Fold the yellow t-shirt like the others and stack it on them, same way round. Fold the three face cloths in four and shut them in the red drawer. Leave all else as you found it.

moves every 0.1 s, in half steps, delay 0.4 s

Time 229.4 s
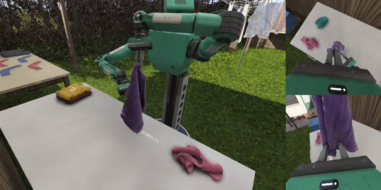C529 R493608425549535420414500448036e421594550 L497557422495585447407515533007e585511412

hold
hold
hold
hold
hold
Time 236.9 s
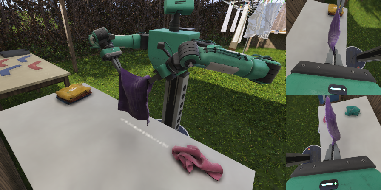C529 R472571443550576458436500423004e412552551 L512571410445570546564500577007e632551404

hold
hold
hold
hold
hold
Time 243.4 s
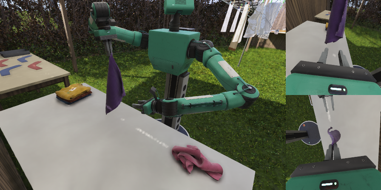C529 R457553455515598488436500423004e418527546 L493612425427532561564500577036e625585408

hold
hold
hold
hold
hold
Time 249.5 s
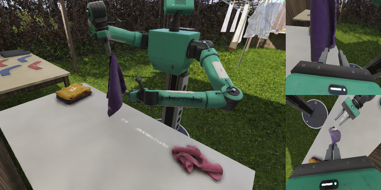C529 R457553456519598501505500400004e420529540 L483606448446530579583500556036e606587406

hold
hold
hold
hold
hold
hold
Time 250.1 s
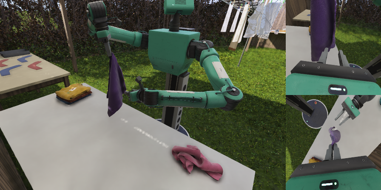C529 R457553456519598501505500400004e420529540 L483606448446530579583500556036e606587406

L486506514500500500494
L472514529e463510504
L469518537e463508504
L471514537
L473514537
L477512538
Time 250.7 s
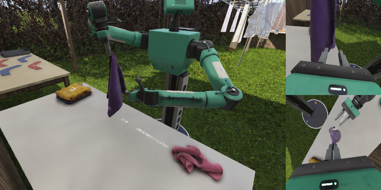C529 R457553456519598501505500400004e420529540 L482606449446530579583500556036e605588406

L487506525
hold
hold
hold
hold
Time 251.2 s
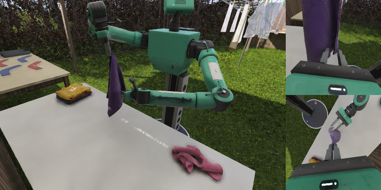C529 R457553456519598501505500400004e420529540 L474611459446530579583500556030e597590407

hold
hold
hold
hold
hold
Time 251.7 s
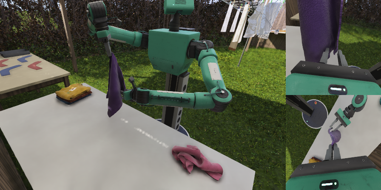C529 R457553456519598501505500400004e420529540 L474611460446530579583500556030e596591408

hold
hold
hold
hold
hold
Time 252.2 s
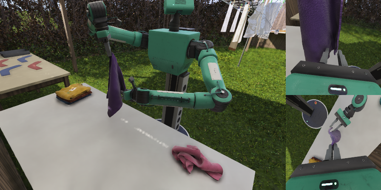C529 R457553456519598501505500400004e420529540 L474611460446530579583500556030e596591408

hold
hold
hold
hold
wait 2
L502498502500500500488
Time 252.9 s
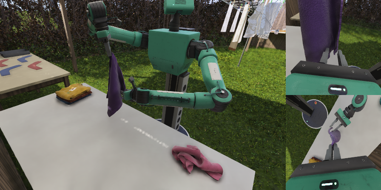C529 R457553456519598501505500400004e420529540 L474611460446530579583500556030e596591408

L501500506
L501500510
L501500512
L499500510
L497500506
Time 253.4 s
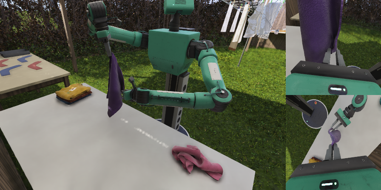C529 R457553456519598501505500400004e420529540 L474611460446530579583500556018e596591408

hold
hold
L502498502500500500482
hold
hold
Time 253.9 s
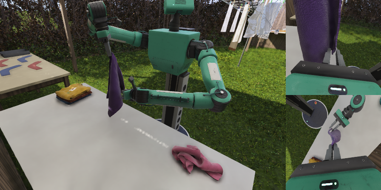C529 R457553456519598501505500400004e420529540 L473612462446530579583500556018e596591408

hold
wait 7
R507500505500504500500 L515492494496500498500e509484493
R517502510500508500500 L530484484493498495500e526466485
R525504513500514500500 L543476475489496493500
R528506516500516500500e497498510 L552472470487496490500
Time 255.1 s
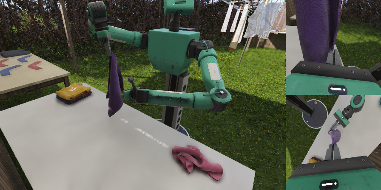C529 R457553456519598501505500400004e420529540 L473612462446530579583500556003e596591408

R528508518498518498500e494498513 L556470467485496490500
R530508518498520498500 L559468465485494488500
R530510518500520500500 L559468463485494488500
R532510518500520500500 L559468463485494488500
R532510518500520500500 L558466467485496488500e549448498
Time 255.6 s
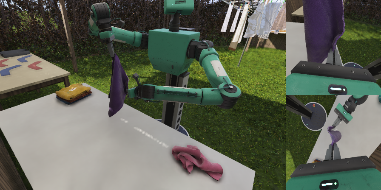C529 R462555458519598499496500400004e419528541 L482608456446538575581500558003e604582404

R532512518500520498500 L558466471483496488500
R532514520500520498500 L560462473482494484500
R532516520500520500500 L559460477478492481500
R530516520500520500500 L559458479476492479500
R530520520500520500500 L561458481478492479500
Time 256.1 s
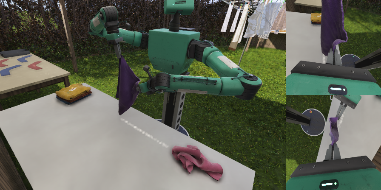C529 R470558462519598495477499403004e418528545 L498599446447554566578500563003e620568403

R528526518500518500500e500498504 L558458483478492479500e529452508
R528530518500518498500 L556462485478494479500e521452509
R526532517500518498500 L552470488479494477500
R524536515500516498500 L548480490479492477500
R523540513498514498500 L543490493479492477500
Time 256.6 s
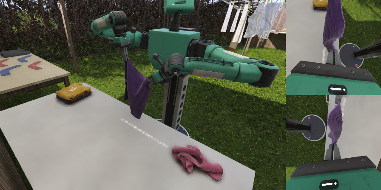C529 R479563466518598491459499409004e417528546 L514588438454574549573500568003e632554404

R521542513498514498500 L541496497481494478500
R519536512500514500500 L534498498482494480500
R517532510500512500500 L531500498484494482500
R513526510500510500500 L524500499486494484500
R509518507498506498500 L518502500489496489500
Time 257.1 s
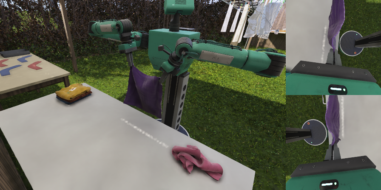C529 R486573470518598488445500417004e416530547 L528582434469590529568500573003e637544407

R505508505 L510500503
R502502504500502500500
hold
hold
L500498502
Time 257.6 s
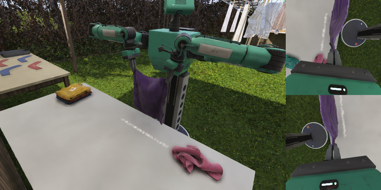C529 R490582472517598486437500423004e416534547 L536582433482597514565500576003e637541407

hold
hold
hold
hold
hold
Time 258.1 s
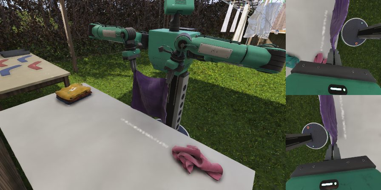C529 R490582472517598486436500423004e416534546 L536582433483597514565500576003e637541407

hold
hold
hold
hold
hold
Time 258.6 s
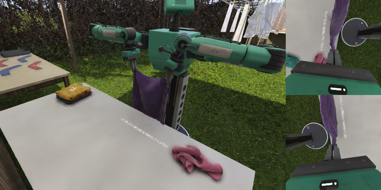C529 R490582472517598486436500423004e416534546 L536582433483597514565500576003e637541407

hold
hold
hold
hold
hold
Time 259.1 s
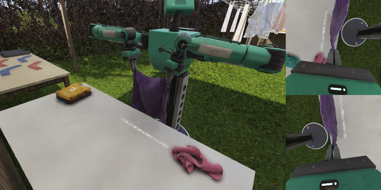C529 R490582472517598486436500423004e416534546 L536582433483597514565500576003e637541407

hold
hold
hold
hold
hold
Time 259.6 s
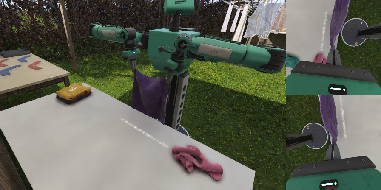C529 R490582472517598486436500423004e416534546 L536582433483597514565500576003e637541407

hold
hold
hold
hold
hold
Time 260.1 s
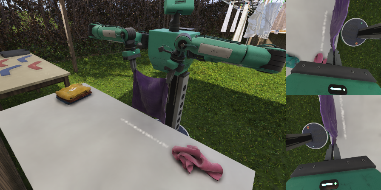C529 R490582472517598486436500423004e416534546 L536582433483597514565500576003e637541407

hold
hold
hold
R496510503 L502510500
R492524503e495510505 L502524496500498498500
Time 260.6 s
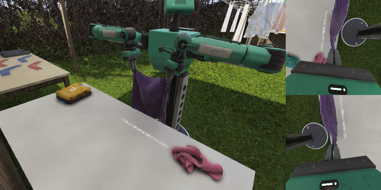C529 R490582472517598486436500423004e416534546 L536582433483597514565500576003e637541407

R488536501 L501536492
R484540498 L497542490
R479542493502502498500 L494544483500500498500
R478540485504502497500 L489542478502500496500e485508494
R474536479507500495500 L483538476507498495500
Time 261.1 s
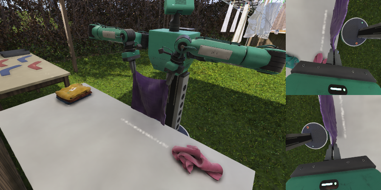C529 R489585472517598486436500423004e415535547 L537585432483598514564500577003e637542407

R473532475509500495500 L477532471507498493500
R475530473507500493500 L475530471507500493500
R477530473507500493500 L475530471507500495500
R475532473e504516486 L477532471504500497500
R475534473 L477532473502500498500
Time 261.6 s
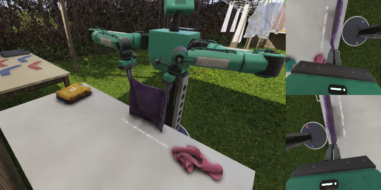C529 R482597467520597490436506423004e414543546 L534598426487597518564495577003e633546405

R475532473 L475534473
R475534475 L475534473
R477536475 L475536473
R477536473 L475536471e468510494
R475534473 L477536471
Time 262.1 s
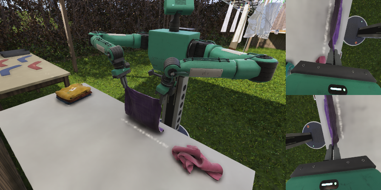C529 R476605460524597494436511424004e415548543 L527606418491597523564488576003e626549403

R475534473 L475534473
R477536473 L477536473
R475536473498500502500 L475536473498500502500
R475534473 L475536471
R477534475e510516481 L477534473
